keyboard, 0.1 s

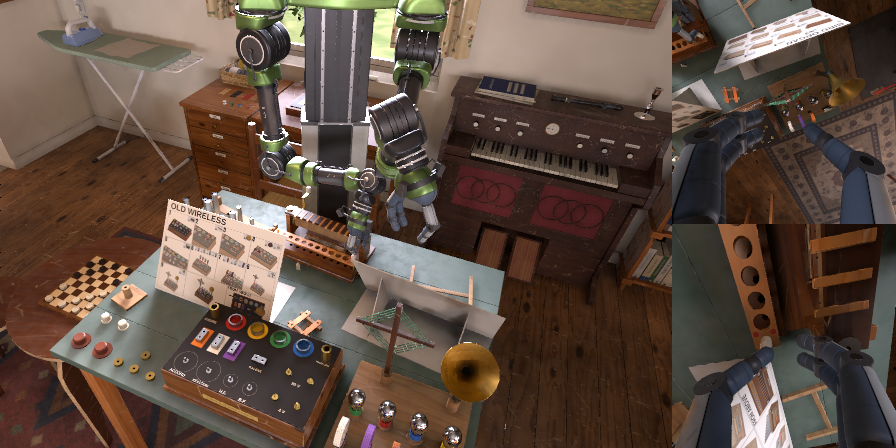R 104 1008 1094, 2 100 2, 53 -3 85, 24, tips 0 -20 144, 12 22 147, -12 21 147. L 176 601 712, 5 100 -1, 63 -4 -78, 44, tips 0 31 145, 12 -31 147, -12 -30 147. Base. Camera 1133, 2 64 77, 100 -3 0

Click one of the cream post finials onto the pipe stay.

R> f2 w1 z8 thumb 0 -1 1 L> x1
